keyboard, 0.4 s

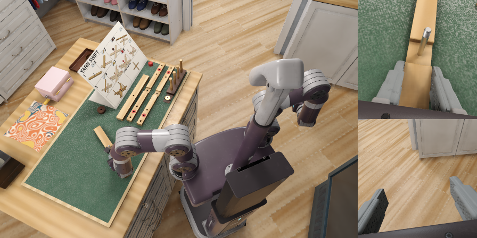R 595 1061 734, 31 50 81, 94 -7 -32, 94. L -369 1181 492, -44 69 57, 80 1 60, 40. Base. Camera 1214, -3 86 51, 100 3 0

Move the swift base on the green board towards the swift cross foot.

L> a1 r1 w1 z18
